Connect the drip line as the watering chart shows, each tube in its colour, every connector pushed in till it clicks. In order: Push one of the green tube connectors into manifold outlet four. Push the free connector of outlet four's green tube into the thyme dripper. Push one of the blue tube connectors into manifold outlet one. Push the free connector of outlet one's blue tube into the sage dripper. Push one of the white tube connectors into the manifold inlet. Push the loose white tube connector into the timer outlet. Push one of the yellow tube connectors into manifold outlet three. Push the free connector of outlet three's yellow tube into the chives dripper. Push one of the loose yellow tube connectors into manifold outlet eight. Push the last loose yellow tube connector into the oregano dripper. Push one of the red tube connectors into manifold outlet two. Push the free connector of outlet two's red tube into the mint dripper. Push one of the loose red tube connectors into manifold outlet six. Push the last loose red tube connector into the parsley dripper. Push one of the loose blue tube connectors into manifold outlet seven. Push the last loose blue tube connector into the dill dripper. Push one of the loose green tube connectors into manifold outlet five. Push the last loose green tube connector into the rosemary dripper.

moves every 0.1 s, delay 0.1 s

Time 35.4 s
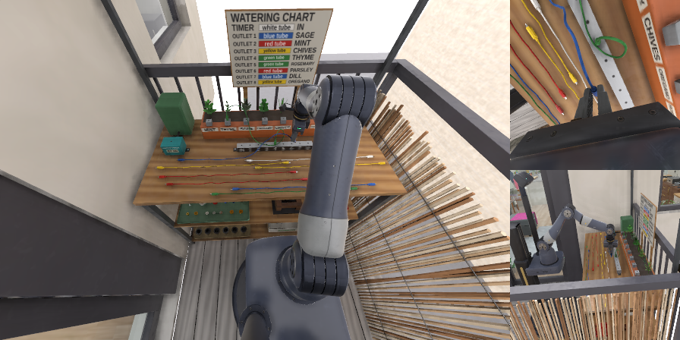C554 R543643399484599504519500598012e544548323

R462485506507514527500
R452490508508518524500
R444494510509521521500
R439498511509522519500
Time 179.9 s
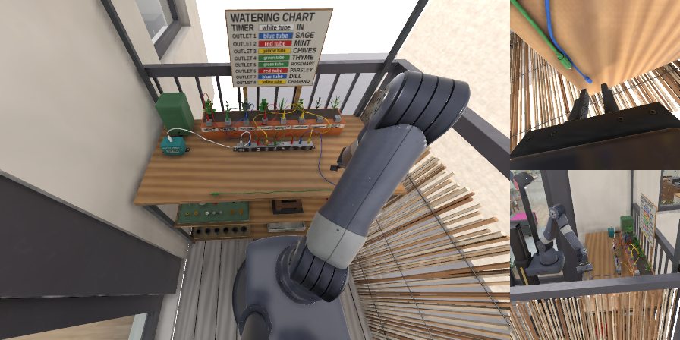C554 R626659351569571515486493599026e567544310

R507511495496497498500
R503505498499499499500
hold
hold
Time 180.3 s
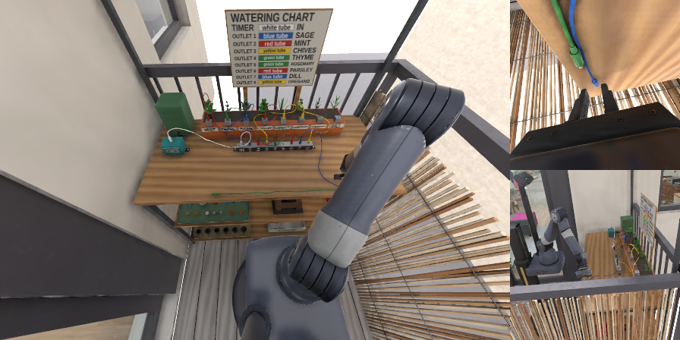C554 R629663350570570514481500598026e569546311

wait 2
R507505501500500500492
R514510502
R519516503500501500500
R518517504
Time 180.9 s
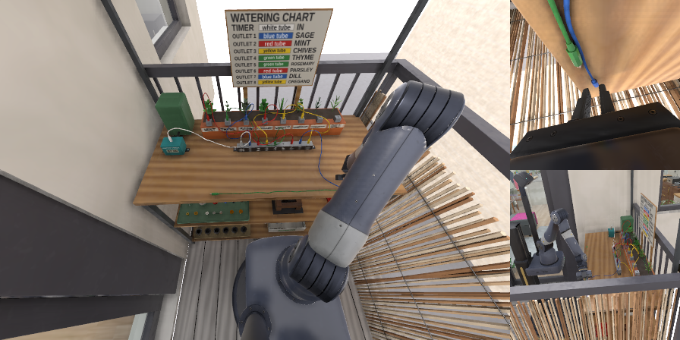C554 R635666351570570513481500598018e573550313

R512515502
R504510500
R501506500
hold
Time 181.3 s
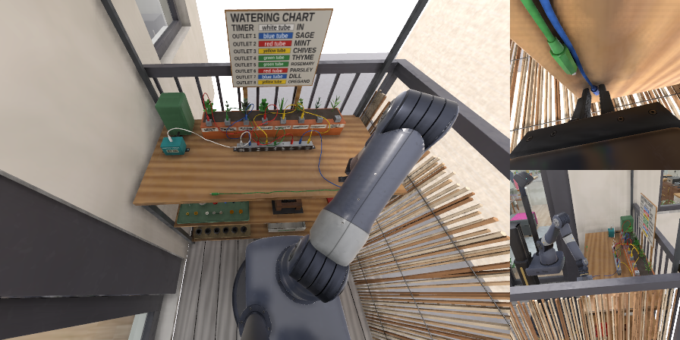C554 R638670351570570513481500598018e577553315

R501503500500500501500
R500503500500500501482
hold
hold
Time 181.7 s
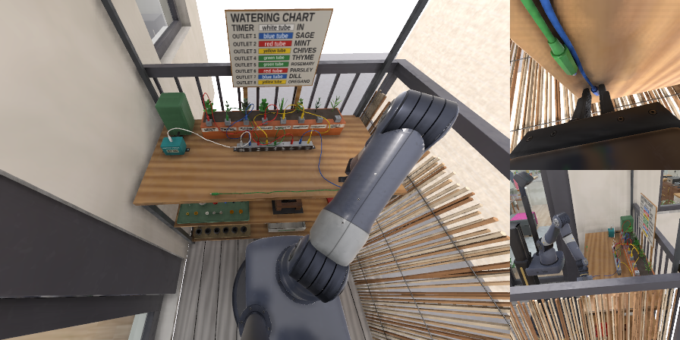C554 R638670351570571513482500598012e576553315

hold
hold
hold
R501490501500500503500
R501478501499500507500
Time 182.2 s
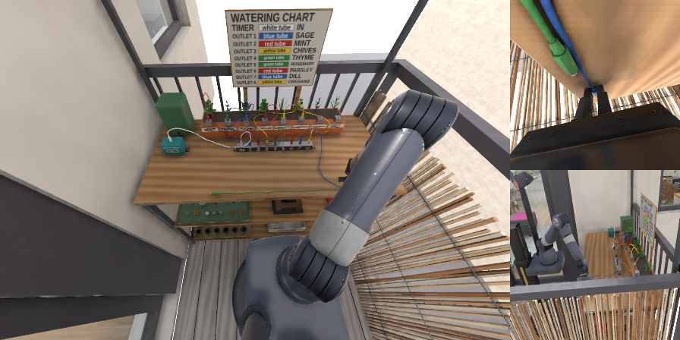C554 R638667351567573513482500598011e576552314

R501472503498500510500
R499474506498500512500
R498477508498500511500
R498486505499499507500
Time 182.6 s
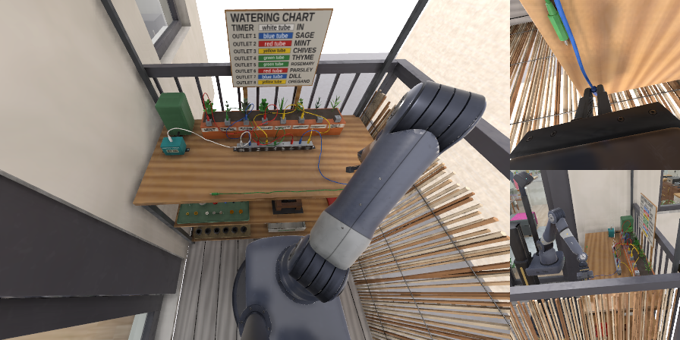C554 R638657353556582510482500598011e572544306

R499497501
hold
hold
hold
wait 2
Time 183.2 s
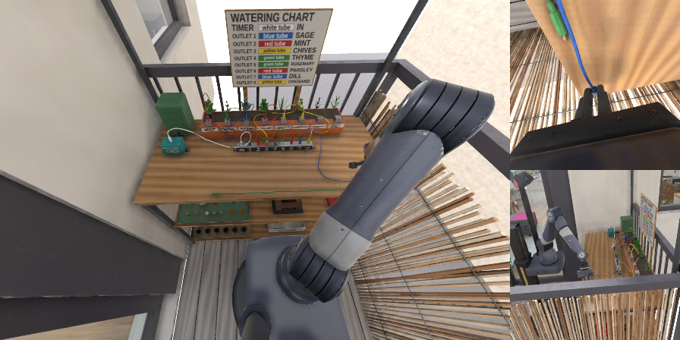C554 R637656354554583510481500598011e572544305

R499502499
hold
hold
R500500500500501501500
R499496502499504503500
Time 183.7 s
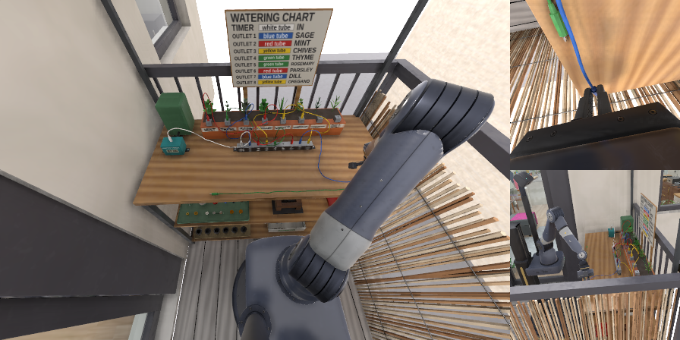C554 R637657353554584510481500598011e572544305

R498492503499507506500
R495485506499513511500
R493478508499518516500
R491474510500521520500
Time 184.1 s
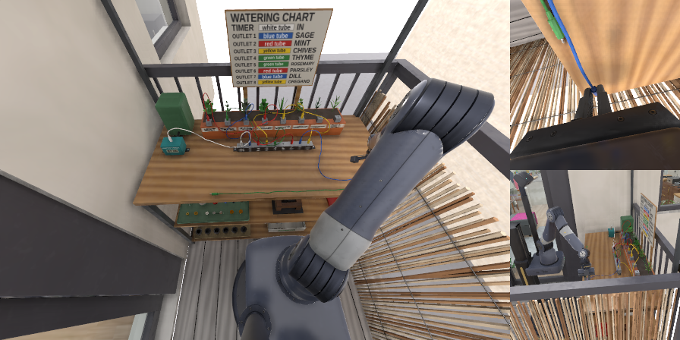C554 R636651355544590502496500600011e572543305

R490474511502522521500
R490474511504522521500
R491473511505522521500
R491473510507522520500
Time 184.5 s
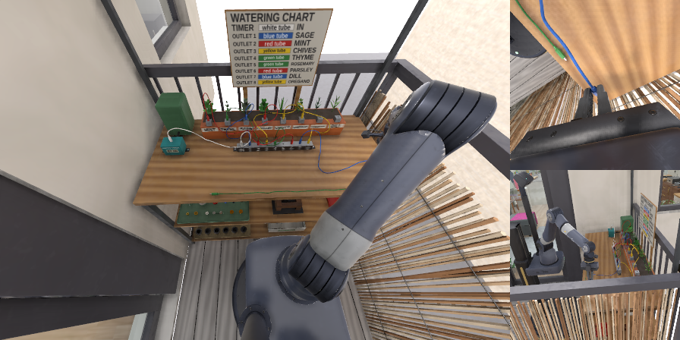C554 R631639360514599496529500596011e575545305

R491473510509523519500
R491473510510523518500
R491473510511523518500
R491472510513523517500
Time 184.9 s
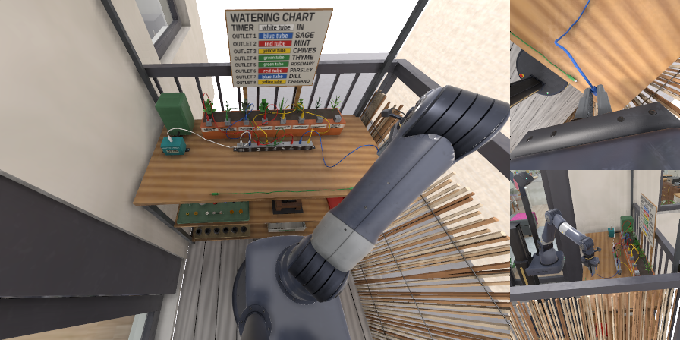C554 R627627364487599510559500581011e578545301

R491472510515523515500
R490473511516522513500
R491474514516521512500
R492477525514518509500
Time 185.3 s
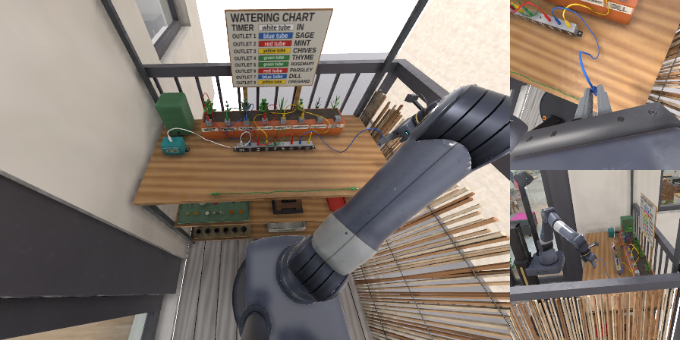C554 R623615370474589538583500556011e576540294

R492481538511514506500
R491486554508509504500
R492489566506505503500
R492490572505504502500
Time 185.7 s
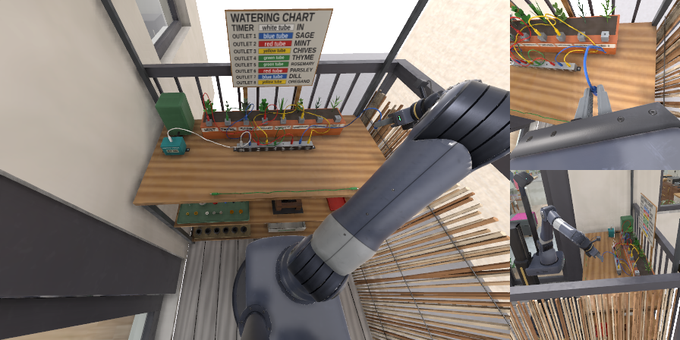C554 R619607388475580555591500540011e576543301

R492490572505504501500
R492491571505503501500
R492493569504503501500
R493505558504503501500
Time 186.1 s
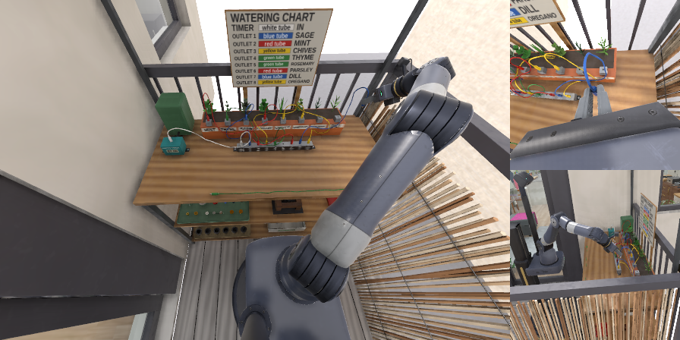C554 R616602419476576561593501536011e580559319

R494520547504503501500
R496540532504503501500
R497555520503503500500
R498557511502502500500
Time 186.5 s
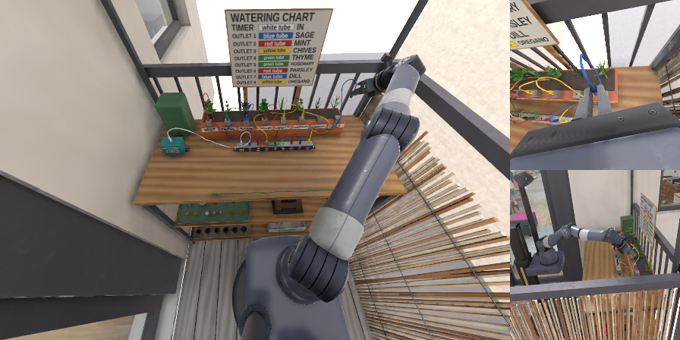C554 R613616438478572566595501531011e581573328

R499552507501502500500
R500537503
R500522501
R500509499
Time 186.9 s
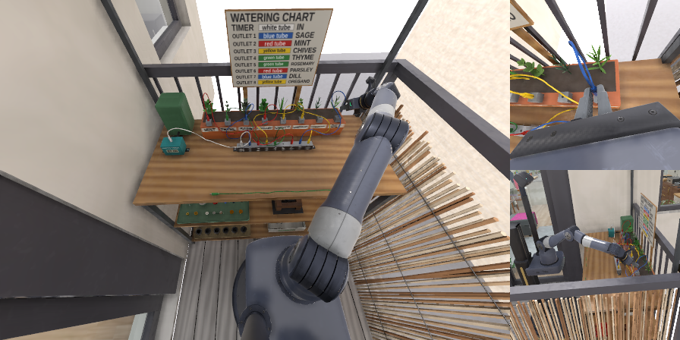C554 R613633441479571567596501530011e581578331

hold
hold
hold
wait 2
R503502501
